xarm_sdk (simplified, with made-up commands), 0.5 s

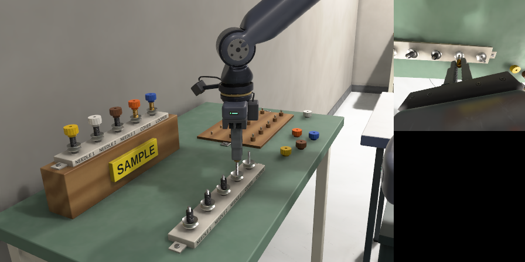R 446 254 82, 0 0 -100, 35 -93 0, 12. Base. Camera 123 930 410, 50 -80 -35, -86 -51 -5
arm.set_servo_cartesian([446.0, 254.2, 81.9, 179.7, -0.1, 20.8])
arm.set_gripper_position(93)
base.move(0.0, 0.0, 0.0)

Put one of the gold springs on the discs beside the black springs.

arm.set_servo_cartesian([445.7, 254.2, 70.2, 179.8, -0.1, 20.8])
arm.set_gripper_position(57)
base.move(-0.1, 0.0, 0.0)
